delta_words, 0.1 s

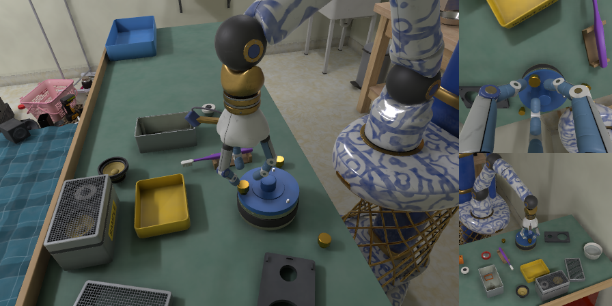R 10 412 423, 0 100 -1, 68 1 73, 33, tips 0 -25 147, 21 12 146, -21 13 146. Base. Camera 1413, -3 65 76, 100 4 0

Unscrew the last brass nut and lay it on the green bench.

R down 9 near 1 close 1t500500500i500500500m500499500 B500500500
